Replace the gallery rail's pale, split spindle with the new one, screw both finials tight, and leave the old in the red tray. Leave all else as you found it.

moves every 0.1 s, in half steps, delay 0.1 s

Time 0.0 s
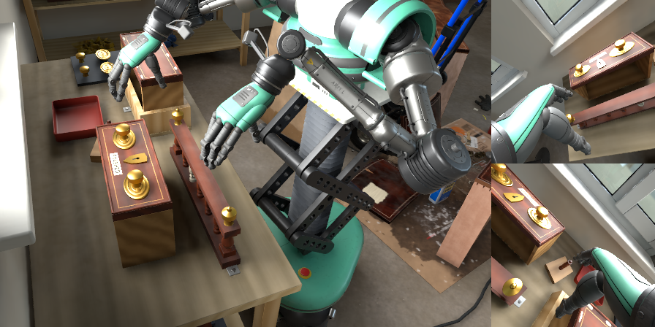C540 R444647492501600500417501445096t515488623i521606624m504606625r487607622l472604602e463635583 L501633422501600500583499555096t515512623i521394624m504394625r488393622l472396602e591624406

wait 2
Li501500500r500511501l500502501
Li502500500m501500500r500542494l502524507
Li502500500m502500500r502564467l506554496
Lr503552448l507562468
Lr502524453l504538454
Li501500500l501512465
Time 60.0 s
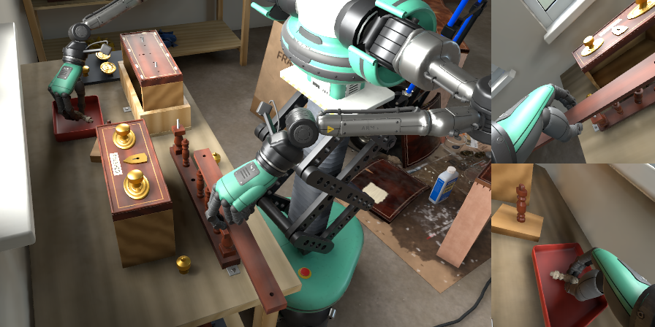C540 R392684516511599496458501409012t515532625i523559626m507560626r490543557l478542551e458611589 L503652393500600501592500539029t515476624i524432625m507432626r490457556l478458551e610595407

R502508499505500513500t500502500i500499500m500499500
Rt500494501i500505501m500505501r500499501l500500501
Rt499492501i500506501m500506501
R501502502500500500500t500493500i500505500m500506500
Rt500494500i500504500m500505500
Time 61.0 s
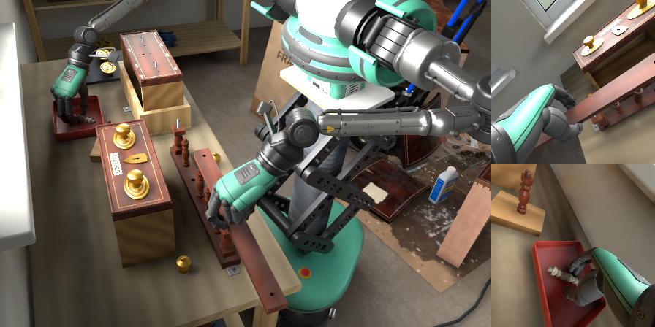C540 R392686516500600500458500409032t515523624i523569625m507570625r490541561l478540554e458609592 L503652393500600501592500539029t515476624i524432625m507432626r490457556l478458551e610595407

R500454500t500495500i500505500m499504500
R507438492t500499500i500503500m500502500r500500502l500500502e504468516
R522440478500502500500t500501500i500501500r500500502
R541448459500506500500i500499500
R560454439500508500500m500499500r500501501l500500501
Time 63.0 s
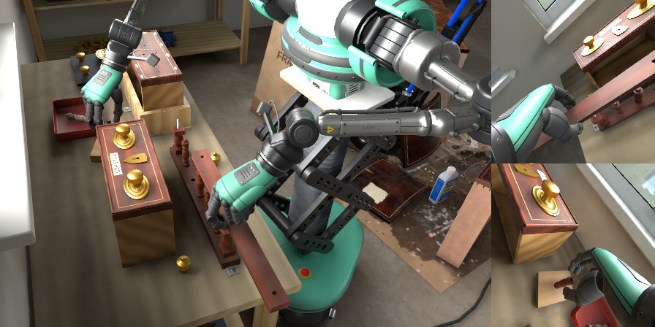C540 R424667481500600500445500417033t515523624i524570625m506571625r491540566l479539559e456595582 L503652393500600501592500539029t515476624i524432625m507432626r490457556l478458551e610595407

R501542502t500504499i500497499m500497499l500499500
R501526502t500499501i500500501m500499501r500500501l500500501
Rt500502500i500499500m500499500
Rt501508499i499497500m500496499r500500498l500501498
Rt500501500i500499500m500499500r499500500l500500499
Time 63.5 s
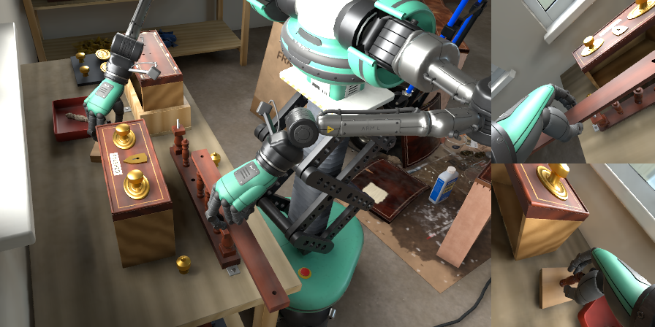C540 R424675481500600500445500417026t515527624i524568625m506568625r490540566l479539560e455597580 L503652393500600501592500539029t515476624i524432625m507432626r490457556l478458551e610596407

Rt500505499i500497499m500497499r500500499
Rt499500501i500497501m500497501r500500501l500499501
Rt499502501 Lt501479494
Rt500501501i500497501m500497501
Rt500504500i500494500m500495500
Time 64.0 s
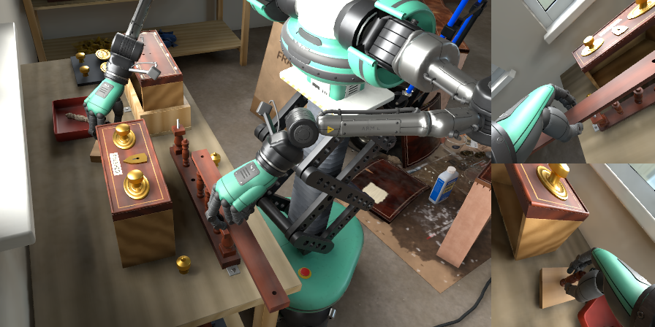C540 R424675481500600500445500417017t515531624i523564626m506563625r490540566l478539559e455597581 L503652393500600501592500539029t515476624i524432625m507432626r490457556l478458551e610596407

Rt500505500i500493500m500495500
Rt500505500i500493500m500495500
Rt500503499i500497499m500498499
Rt501510497i499496498m500496498r500500499l501501499
Rt502517494i499494497m500493496r500500497l501501497
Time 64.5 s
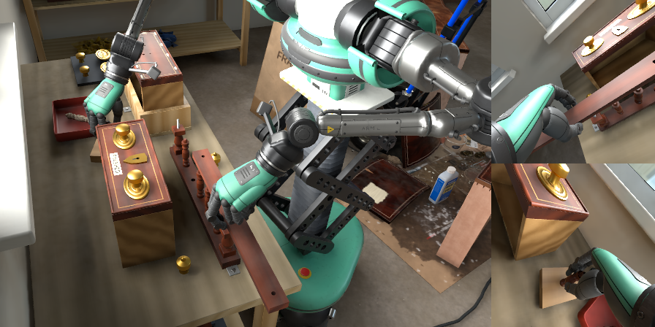C540 R424674481500600500445500417011t515533625i524558626m506560626r490540566l478539559e455597581 L503652393500600501592500539029t515476624i524432625m507432626r490457556l478458551e610596407

Rt502518493i498493497m500492496
Rt502518494i498491497m500491496r500500497
Rr500500497l500500498
Rl500500498
Rr500500497l500501498
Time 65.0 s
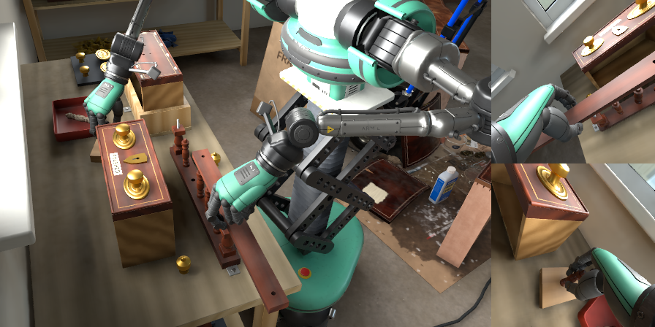C540 R424674481500600500445500417009t515535624i524558626m506560625r490540562l479540556e455597581 L503652393500600501592500539029t515476624i524432625m507432626r490457556l478458551e610596407

hold
R500494500r500501497l500501498
R500472500
R504446500
R522426499500502500500r500501498l500501498
R545418498e508464518
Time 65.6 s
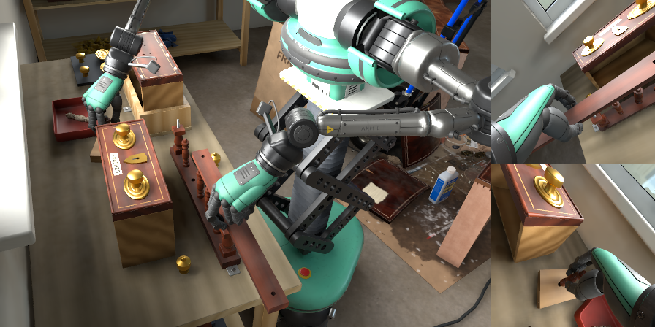C540 R424671481500600500445500417009t515535624i524558626m506560625r490541558l478541553e455596582 L503652393500600501592500539029t515476624i524432625m507432626r490457556l478458551e610596407

R569424496500504500500e509460516
R587436492500506500500r499502499
R596446487502506499500
R598452482501506497500
R598466470501508497500
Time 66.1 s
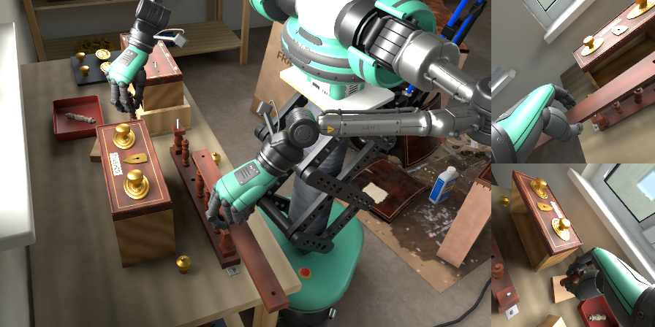C540 R443650480500600500441500419009t515535624i524558626m506560625r490543556l478542551e457587584 L503652393500600501592500539029t515476624i524432625m507432626r490457556l478458551e610595407

R596480455500508500500e499468436
R590500440500506500500
R582516429500506500500
R574528424501506497500
R566536426499506498500e512504395
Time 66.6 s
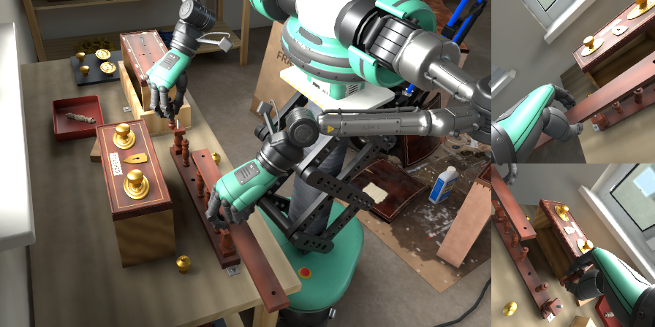C540 R468647467500600500436500423009t515535624i524558626m506560625r490543556l478542551e457581566 L503652393500600501592500539029t515476624i524432625m507432626r490457556l478458551e610595407

R548554446
R527568471500502500500
R510566490
R502554499
R499530503
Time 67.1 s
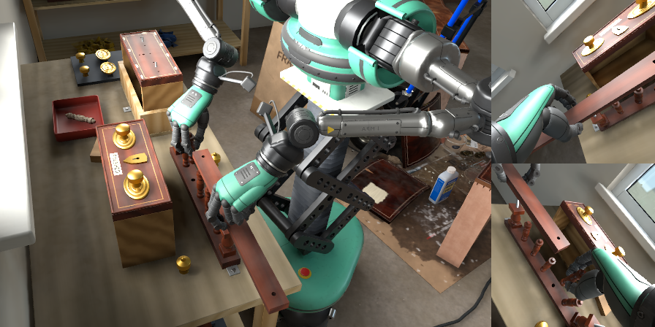C540 R479662454501600501433501425009t515535624i524558626m506560625r490543556l478542551e459587547 L503652393500600501592500539029t515476624i524432625m507432626r490457556l478458551e610595407

hold
R500500500
hold
R500502500
R502514499e502500495
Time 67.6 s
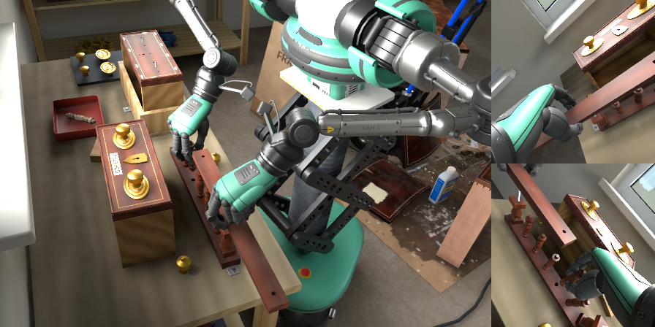C540 R479666454501600500433501425009t515535624i524558626m506560625r490543556l478542551e458590546 L503652393500600501592500539029t515476624i524432625m507432626r490457556l478458551e610595407

R505526497498500501500
R503528498
R502526499
R500520500
R501518502
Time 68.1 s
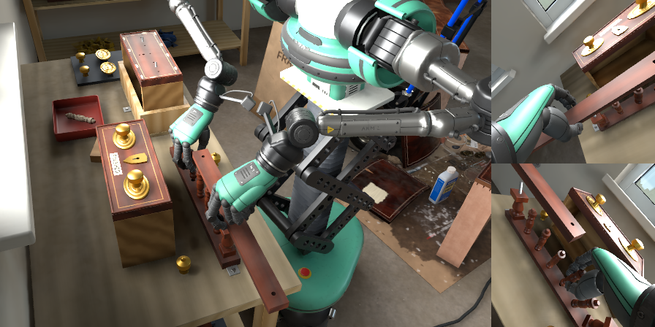C540 R479672454500600500433500425009t515535624i524558626m506560625r490543556l478542551e459592544 L503652393500600501592500539029t515476624i524432625m507432626r490457556l478458551e610595407

R501510502
hold
hold
R500504500
R500508500t501513496i499494498m499493497
Rt500504499i500498499m500497499
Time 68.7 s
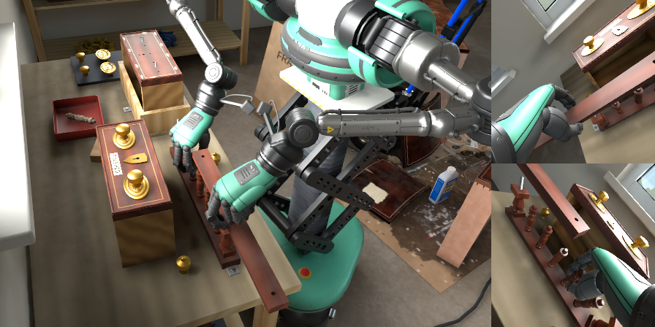C540 R479674454500600500433500425009t515535624i524558626m506560625r490543556l478542551e459594544 L503652393500600501592500539029t515476624i524432625m507432626r490457556l478458551e610595407

Rt500499500i500501500m500501500
Rt500499500i500502500
R500496500t500499500i499502500m500502500
R500472500t500498500i500503500m500503500
R503444501500502500500t500495500i500507500m500506500r500499501l500499501e502466508
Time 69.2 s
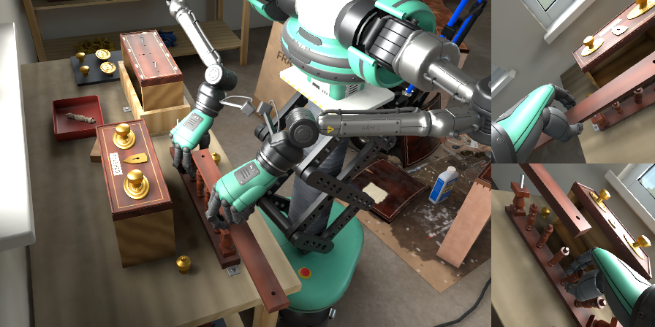C540 R479675454500600500433500425013t515532625i524560626m506561626r490543556l478542551e459594544 L503652393500600501592500539029t515476624i524432625m507432626r490457556l478458551e610595407

R515436506500506500500t500489500i500511500m500511500r500499502l500500503e507460501
R533448509500512500500t500499500i500502500m500501500r500498506l500499504
R556486519502524499500t500496500i500503500m500503500r500499504l501498506
R569520530502534499500t500493500i500507500m500506500r500499507 L498498505
R554540555500540500500t500490500i500510500m500509500l501500502e513514465 L490498524
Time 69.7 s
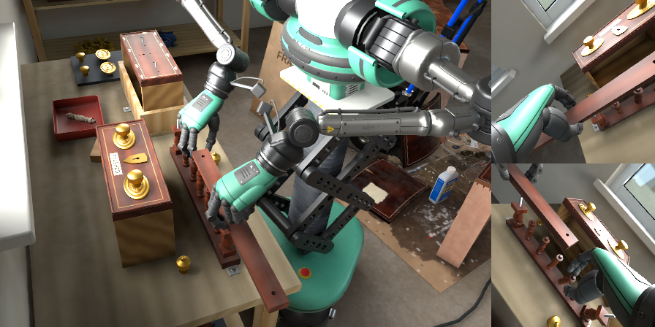C540 R486663456500600500426500433026t515527625i524567626m506568626r490541561l478541555e460588542 L503652393500600501592500539029t515476624i524432625m507432626r490457556l478458551e610595407

R522542575500542500500m500507500r500499503l500500502 L479498548
R495540576500536500500r500500502 L470498574
R483538564502526499500 L465498589497500499500
R488524536502514499500l501500501 L462498592
L463498590e440472495
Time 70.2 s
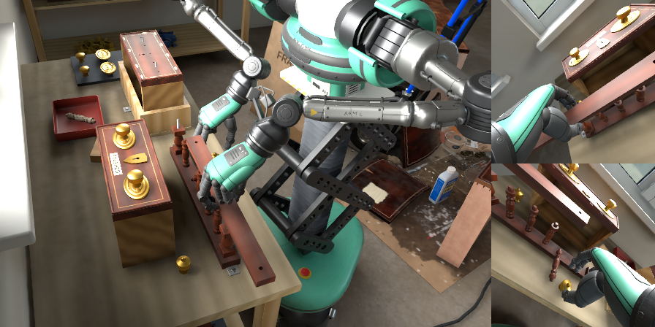C540 R491674473500600499408500460045t515517625i524577626m506577626r490540566l478540559e460593541 L497652408500600500592500539029t515476624i524432625m507432626r490457556l478458551e603593405

Rl501499501 L465500589e435468498
L465498589
R501498502 L466498586499500498500
Re503492498 L470498577
L479504556
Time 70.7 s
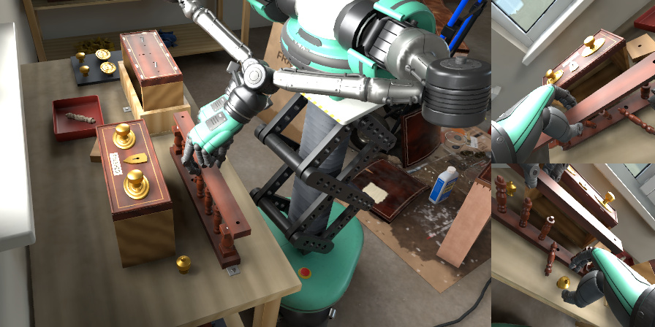C540 R491675474500600500407500462045t515517625i524577626m506577626r490540566l479539560e460594541 L487652431501600499592500539029t515476624i524432625m507432626r490457556l478458551e585585405

L488508532
L494508515
hold
hold
hold
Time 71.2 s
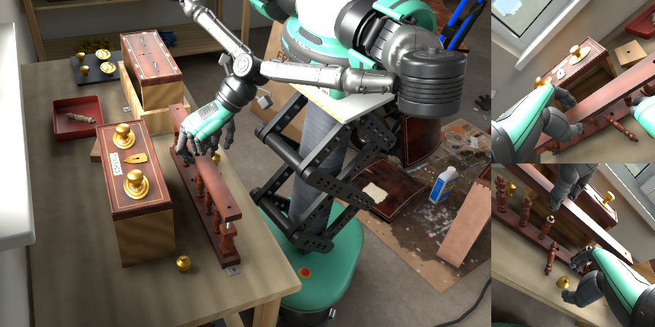C540 R491675474500600500407500462045t515517625i524577626m506577626r490540566l479539560e460593541 L484654440501600499592500539029t515476624i524432625m507432626r490457556l478458551e577584406

L511498478
L520498454
L528496436
R502496499t500504500i500496500m500497500 L531496425
R501474497501494502500t500506500i500494500m500494500 L533496420498498501500
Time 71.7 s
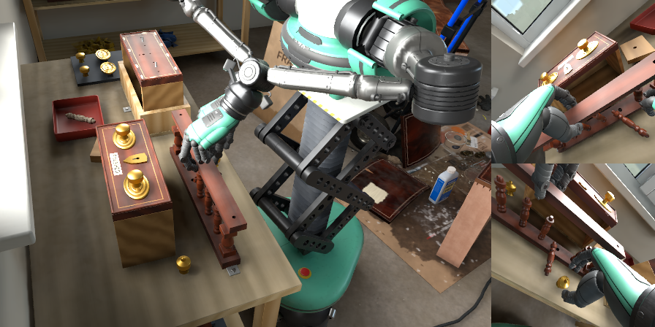C540 R491675474500600500407500462045t515517625i524577626m506577626r490540566l479539560e460593541 L487653431501600499592500539029t515476624i524432625m507432626r490457556l478458551e585586405

R500456496504482503500i500494500 L535496419e564514503
R499466487507454505500t500502500i500498500m500498500 L535496419
R499488478511426508500t500506499i500496499m500497499r500500499l500500499e494468531 L533494420
R500500475510412510500t500502500i500498500m500498500r501500500e495470532 L533496420
R500502475510410513500t500505499i500496499m500497499e496478530 L533496420
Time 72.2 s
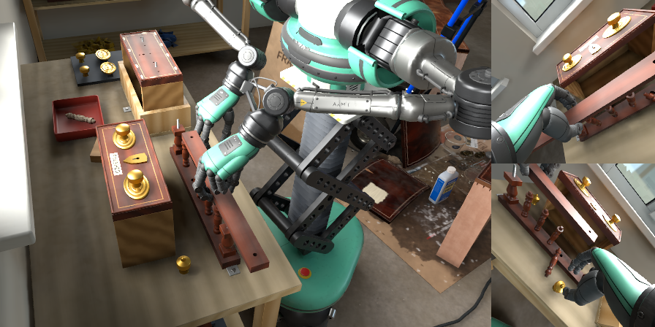C540 R491669472497600504419500441035t515522625i524571626m506572626r490540566l479539560e459587546 L495653412500600498592501540029t515476624i524432625m507432626r490457556l478458551e602591405

R501504477506408515500t501510498i499495499m500495499r500500498l500501498e496484530 L528498431
R500502475504408516500t500499500i500501500m500499500r499500500l500500501e497480527 L521494447
R499506478502408515500m500501501l500500501e502476520 L514498472
R497504479499408514500r500500501e507470512
R498504480497408515500e515456498
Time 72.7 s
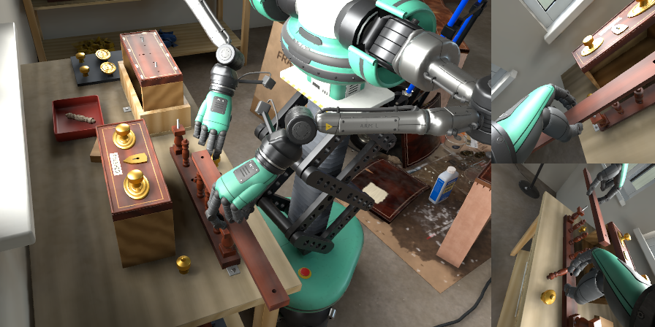C540 R490670464479598501499500400026t515527624i524568625m506568625r490540566l478539559e459581552 L503652393500600498592500539029t515476624i524432625m507432626r490457556l478458551e610595407

R500506479494412515500e535436469
R499510482492432511500e542438456
R498518488494454506500
R497514495497476502500
hold
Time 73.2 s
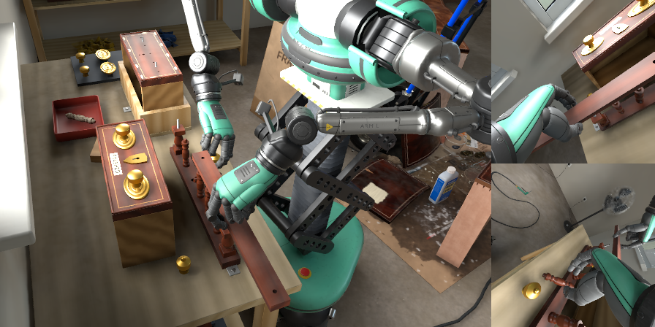C540 R489673459475595480563500422030t515524624i524569625m506569626r490540566l478539560e467568544 L503652393500600498592500540029t515476624i524432625m507432626r490457556l478458551e610595407

hold
hold
hold
hold
R503500501
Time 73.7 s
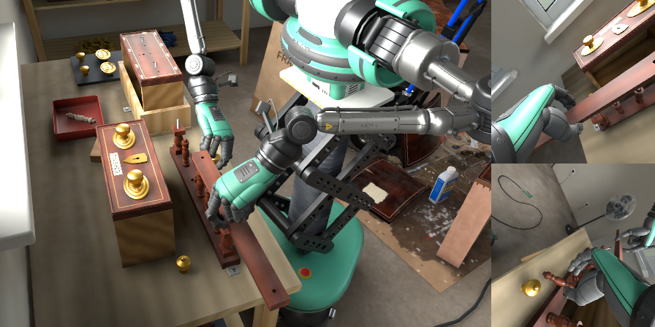C540 R489673459475594478565500424030t515524624i524569625m506569626r490540566l478539560e468567543 L503652393500600498592500540029t515476624i524432625m507432626r490457556l478458551e610595407

R503500501 L500500500
hold
R500500500
hold
hold
R498518501500502500500
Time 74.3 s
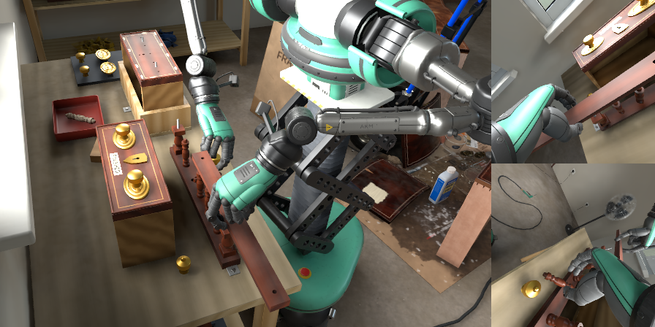C540 R489673459475595478565500424030t515524624i524569625m506569626r490540566l478539560e467568543 L503653393500600498592500540029t515476624i524432625m507432626r490457556l478458551e610595407

R497536499
R497540499502502499500
R496532497 L500498500
R499530498
R497528499
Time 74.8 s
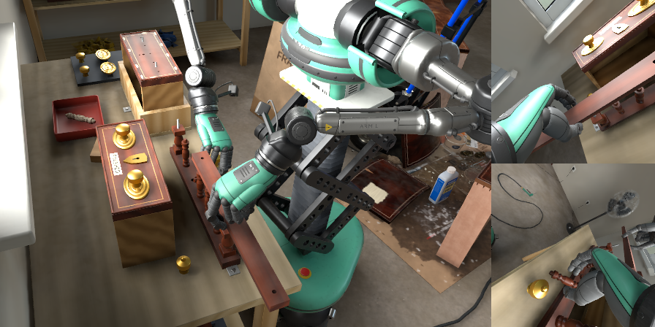C540 R489680458476595480564500423030t515524624i524569625m506569626r490540566l478539560e463577543 L503653393500600498592500540029t515476624i524432625m507432626r490457556l478458551e610595407

R497516499
hold
hold
Rt500503500i500497500m500497500
Rt500505500i500495500m500494500
Rt500505500i500495500
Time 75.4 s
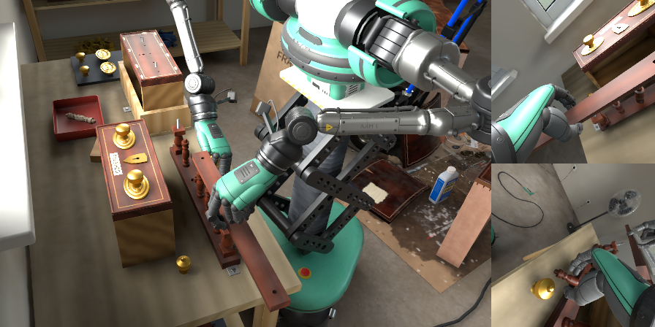C540 R488685458475595480564500423029t515525624i524569625m506569626r490540566l478539560e462581543 L503652393500600498592500540029t515476624i524432625m507432626r490457556l478458551e610595407

Rt500505500i500495500m500494500
Rt500504500i500495500m500494500
Rt500504500i500495500m500494500
Rt500499500i500495500m500499499
Ri500495500
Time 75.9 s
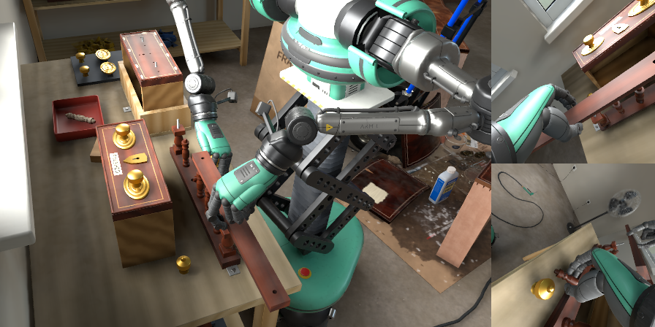C540 R489685458476595480564500423015t515530625i524561625m506561626r490540566l478539560e462581543 L503652393500600498592500540029t515476624i524432625m507432626r490457556l478458551e610595407

Ri500494500
Rt500503500i500499500m500499500
Rt501508498i499498499m500497499r500500499l501500499
Rt501510498r500500497l501500497
Ri499497498m500497499
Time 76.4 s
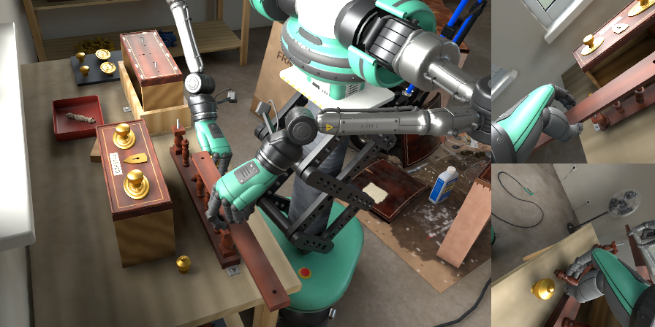C540 R489685458475595480564500423014t515530625i524558626m506560625r490540566l478539559e462581543 L503652393500600498592500540029t515476624i524432625m507432626r490457556l478458551e610595407

Ri499495498m500496499r500500497l501500497
Rr500500497l501500497
hold
Rr500500497l500500498
hold
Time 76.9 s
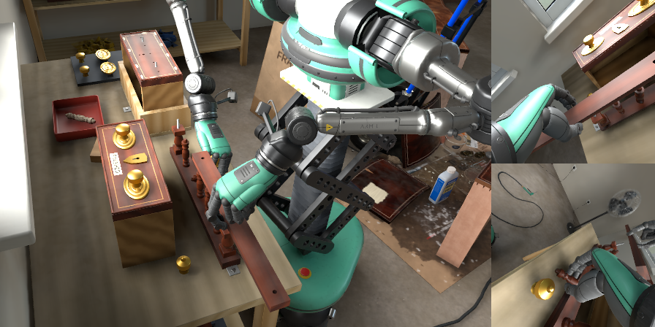C540 R489685458475595480564500423013t515531625i524558625m507559625r490540561l479539555e462581543 L503652393500600498592500540029t515476624i524432625m507432626r490457556l478458551e610595407

Ri499496499r500501497l500501498
R498500501
hold
hold
Rr499501499l500501499 Lt503479494
hold
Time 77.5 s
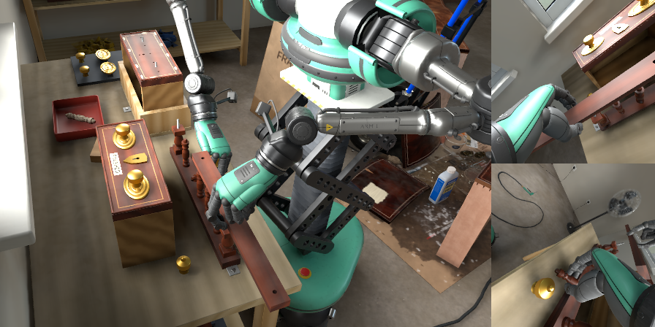C540 R488685458475595480564500423013t515531625i523558626m507559625r490541558l479540552e462581543 L503652393500600498592500540029t515476624i524432625m507432626r490457556l478458551e610595407

hold
R500464500 Lm499510497
R503432501501502497500
R504440500506508490500t500509497r500501499l500501500
R506468499512512484500e570422454
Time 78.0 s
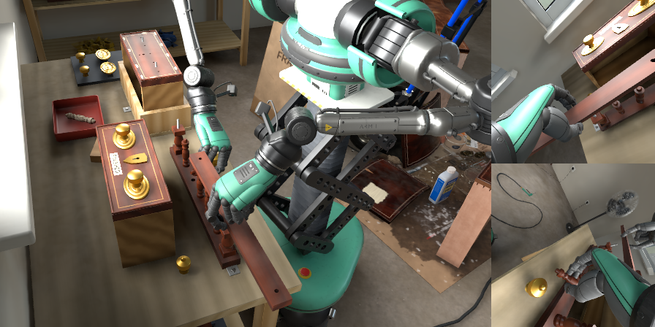C540 R488678458476595480564500423013t515531625i523558626m507559625r490542557l479541552e465572543 L503653393500600498592500540029t516476624i524432625m506432626r490457556l478458551e610595407

R505480497514514481500t500508498e555452462
R503484498516514480500e529476482
R503484501517516477500e514490492
R503484501517518477500e507494496
R507488501522526462500e495508498
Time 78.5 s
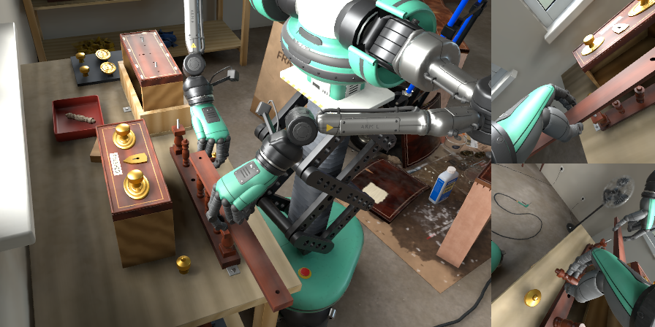C540 R490672458489599492555499417013t515531624i523558626m507559625r490542556l478542551e477560536 L503652393500600498592500540029t516476624i523432625m506432626r490457556l478458551e610595407

R508488498527540439500e472532504 Lt501479494i500509497
R508502502529544429500e448560518
R506516503522540437500e438578528
R504530503513528458500e448578522
R501536502e467560514
